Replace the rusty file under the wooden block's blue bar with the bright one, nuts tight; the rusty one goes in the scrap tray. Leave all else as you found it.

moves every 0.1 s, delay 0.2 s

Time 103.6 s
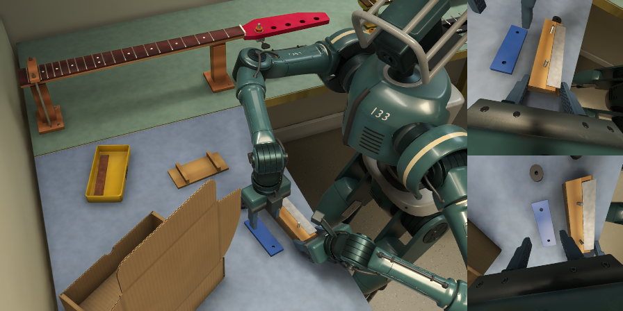C546 R524762447500600500584500554055e516703522 L549777444463567565584494554057e638748380

R500519501
R500529501
R501534501
R500529501
R500520500
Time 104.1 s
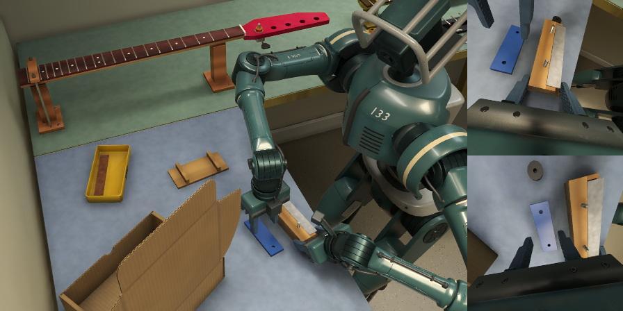C546 R524769447500600500584500554049e516706522 L549777444463567565584494554057e638748380

R500511500e501501498
Re501498499
hold
R500499500500501500486
hold
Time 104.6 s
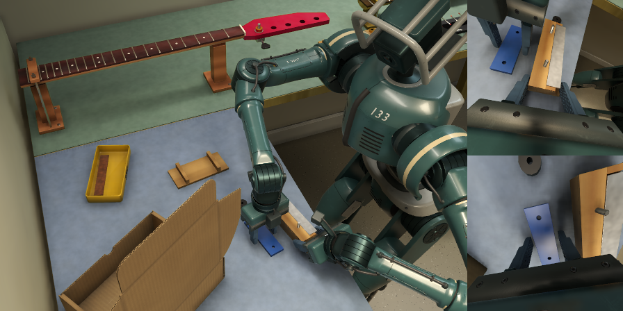C546 R524779447500600500584500554049e515710521 L549777444463567565584494554057e638749380

R499500500
hold
hold
R500500500500500500496
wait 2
R500494500
R500486500
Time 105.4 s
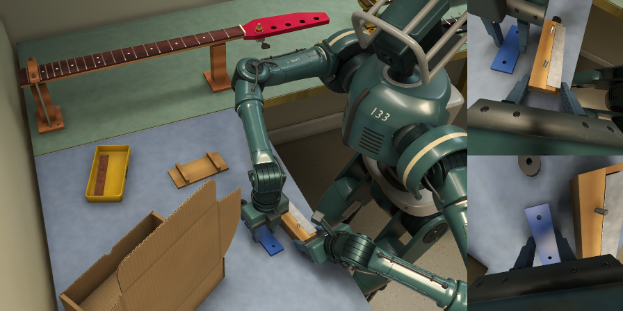C546 R524779447500600500585500553038e515710521 L549777444463567565584494554057e638749380

R500474500
R502467501
R511464506500499500500
R523469513
R531482518
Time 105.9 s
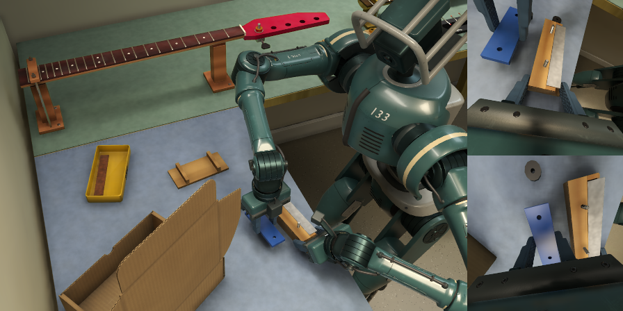C546 R524767448500600500585500553038e516705522 L549777444463567565584494554057e638749380

R533495519
R525504515
R515506509
R507505504
hold
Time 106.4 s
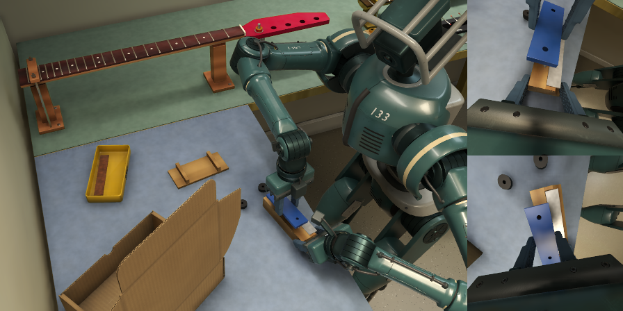C546 R538762456499600500584501554038e515699527 L549777444463567565584494554057e638749380

hold
hold
R499504500
R499509501
R499512501
R500512500
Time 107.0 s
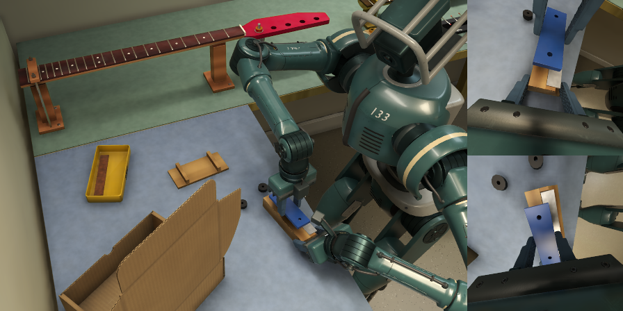C546 R539764457500600500584500554038e515699527 L549777444463567565584494554057e638749380

R500511500
R500510500
R500507500
hold
hold
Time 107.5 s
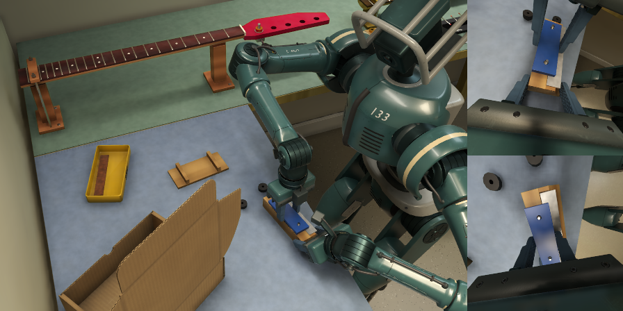C546 R539770457500600500584500554038e514702527 L549777444463567565584494554057e638749380

hold
R499500500500500500513
hold
hold
hold
R500497500
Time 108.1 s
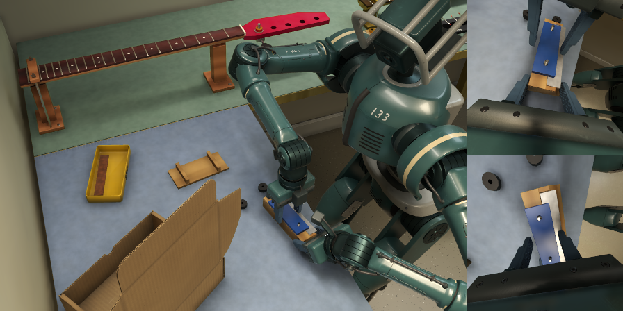C546 R539770457500600500584500554051e514703527 L549777444463567565584494554057e638749380

R500491500
R497485505500496500492
R492482515500490500500
R485486529500485500500
R479493541500482500500
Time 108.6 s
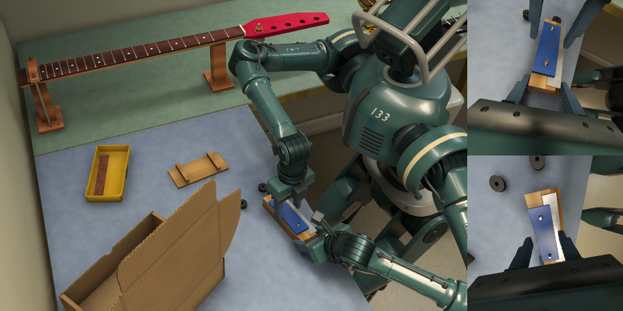C546 R539766459500600500582500557044e514701528 L549777444463567565584494554057e638749380

R476499546500481499500e488500549
R476500546501481499500
R480500539501481500500
R486501528500481500500
R491501516500479500500
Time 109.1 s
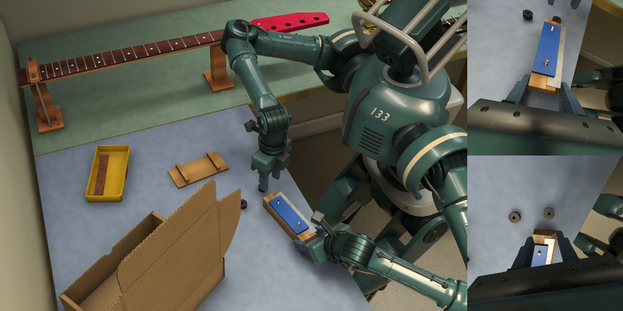C546 R529763478500600500562500579043e508700550 L549777444463567565584494554057e638749380

R496500507501476500500
R499500501501468500500
R500500499500457500500
R500500499500449500500
R500500500500446500500e499504500
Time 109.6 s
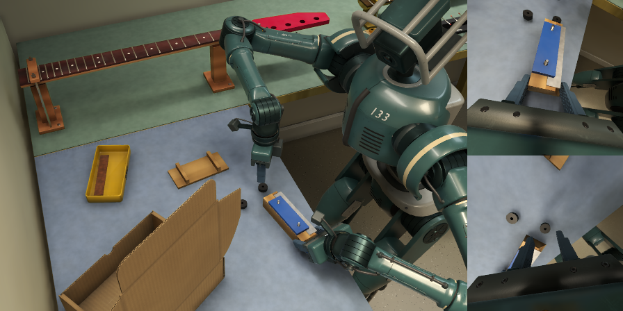C546 R524763486500600500515500599043e507703560 L549777444463567565584494554057e638749380

R500500500500446500500
R500500500500446500500
R500501500500445500500
R500500500500446500500
R500500500500452500500e499504501
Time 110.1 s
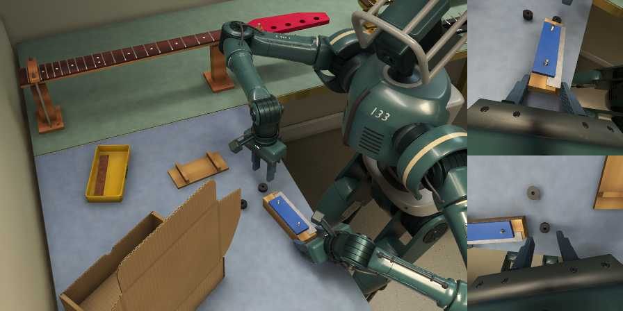C546 R524763486500600500427500568043e507706559 L549777444463567565584494554057e638749380

R499500499500462500500
R500500499500475500500
R500500500500489500500
hold
hold
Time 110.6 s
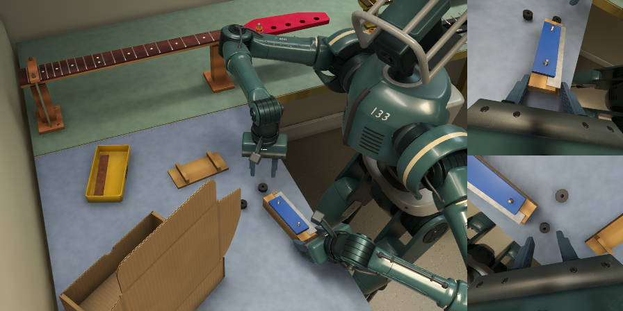C546 R524763486500600500400500507043e506709559 L549777444463567565584494554057e638748380

hold
R500509499500500500494
R501519499
R501529500
R500533500
R500529500
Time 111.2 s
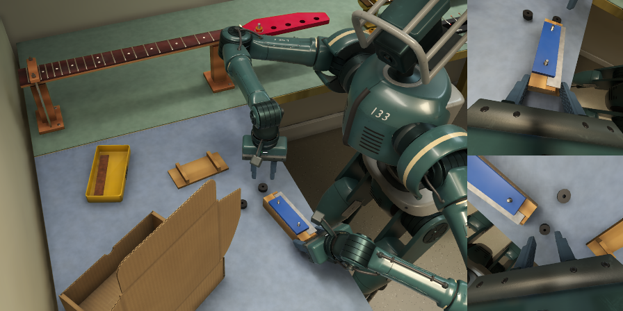C546 R524766486500600500400500506037e506711559 L549777444463567565584494554057e638749380

R500520499
R500510500
hold
hold
R500499500500500500484
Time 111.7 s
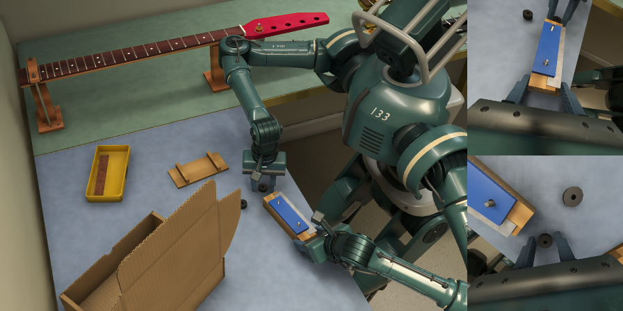C546 R525779486500600500400500506037e505718559 L549777444463567565584494554057e638748380

hold
hold
hold
hold
hold
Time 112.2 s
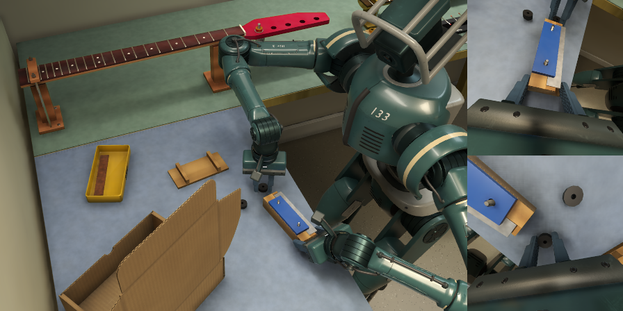C546 R525779486500600500400500506025e505718559 L549777444463567565584494554057e638749380

R499493499
R499485499e501487499
R500473499500499500500e501483501
R502465497500497500500e502482497
R507468484500496500500e503484481
R513478468501496500500e504487464
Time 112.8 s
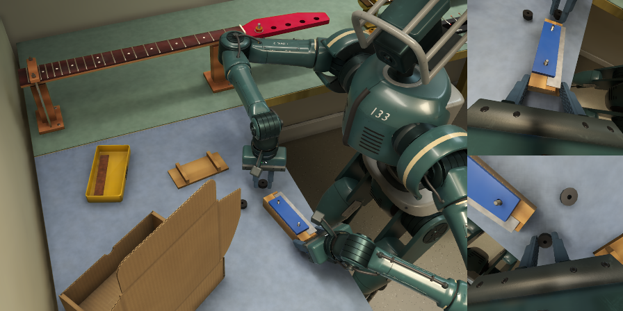C546 R525772486500600500400500506025e506713559 L549777444463567565584494554057e638749380

R518489459501496500500
R518497460500496500500
R514503470499496500500
R508506481499496500500
R503505491
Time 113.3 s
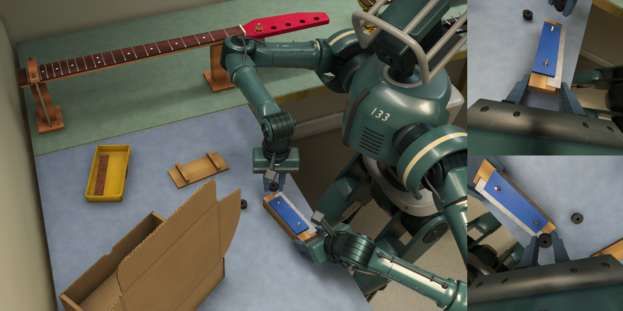C546 R531762471500600501400500499025e508708542 L549777444463567565584494554057e638749380

hold
hold
hold
R500502501
R500504502
